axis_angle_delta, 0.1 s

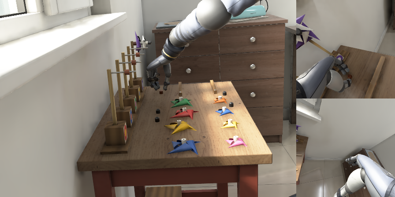R 545 -226 419, 0 0 -100, 100 0 0, 96, tips 15 -12 123, 21 106 124, 4 106 125, -13 107 122, -28 104 102. L 656 195 30, 0 0 -100, -99 -11 0, 20, tips 15 -29 124, 23 -65 125, 6 -64 125, -9 -40 66, -21 -39 60. Base. Camera -214 1243 393, 64 -71 -29, -76 -65 -8

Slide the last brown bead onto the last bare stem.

right position: 0.0 0.0 0.0; thumb: 0.0 0.0 0.0
left position: 0.0 -0.1 -1.3; rotation: 0.14 -0.99 0.10 0.1; gripper: 2.1; thumb: 0.0 0.0 0.0; index: 0.0 0.0 0.0; middle: 0.0 0.0 0.0; ring: 0.0 0.0 0.0; little: 0.0 0.0 0.0
base: 0.0 0.0 0.0
